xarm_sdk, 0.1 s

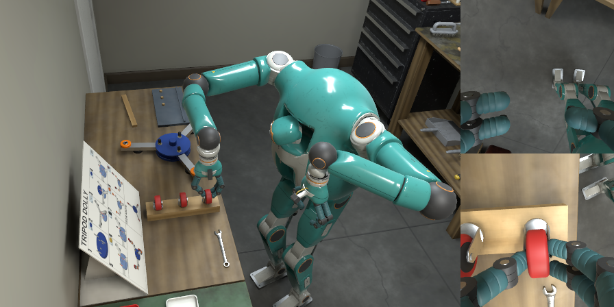R 455 -18 87, 0 1 -100, -94 35 1, 14, tips 0 -15 144, 12 16 147, -12 16 146. L 310 306 208, -1 0 -100, 0 -100 0, 46, tips 0 32 129, 12 -31 130, -12 -31 130. Base. Camera 1003 880 1187, -43 -62 -66, -84 54 5
right.set_servo_cartesian([455.4, -17.9, 87.0, 179.7, 0.7, -110.6])
right.set_gripper_position(96)
right.move_thumb(0.0, -15.1, 144.5)
right.move_index(11.5, 16.1, 146.7)
right.move_middle(-11.5, 16.4, 146.2)
left.set_servo_cartesian([310.2, 305.8, 208.1, 179.8, 0.4, -0.2])
left.set_gripper_position(310)
left.move_thumb(0.0, 32.3, 129.5)
left.move_index(11.5, -30.8, 130.3)
left.move_middle(-11.5, -30.8, 130.1)
base.move(0.0, 0.0, 0.0)

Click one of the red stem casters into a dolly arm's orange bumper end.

right.set_servo_cartesian([455.6, -17.9, 87.4, 179.7, 0.7, -110.6])
right.set_gripper_position(0)
right.move_thumb(0.0, 13.5, 128.2)
right.move_index(11.5, -9.8, 134.7)
right.move_middle(-11.5, -6.6, 135.2)
left.set_servo_cartesian([310.3, 306.1, 208.5, 179.9, 0.4, -0.2])
left.set_gripper_position(309)
left.move_thumb(0.0, 31.6, 129.6)
left.move_index(11.5, -31.1, 130.3)
left.move_middle(-11.5, -30.6, 130.1)
base.move(0.0, -0.2, 0.0)
